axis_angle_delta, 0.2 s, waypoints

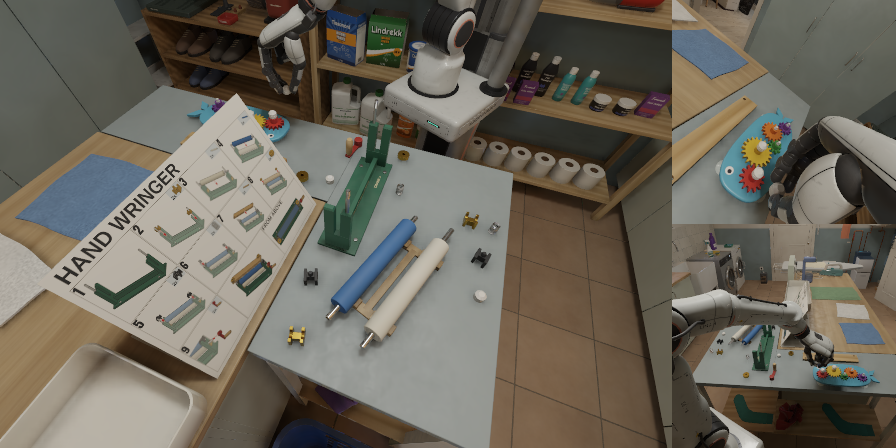R 538 -164 138, -1 1 -100, 47 -88 -1, 11, tips 21 50 176, 34 84 178, 9 82 177, -14 60 80, -31 59 73. Base. Camera 984 503 593, -40 -43 -81, -73 68 0

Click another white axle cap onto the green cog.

position: 4.9 -8.2 -1.1; rotation: -0.21 -0.40 -0.89 2.3; gripper: 0.1; thumb: 0.2 1.9 -0.6; index: -0.2 -0.9 -0.3; middle: -0.1 -0.8 -0.3; ring: 0.0 0.0 0.0; little: 0.1 -0.1 0.0
base: 0.0 0.0 0.0
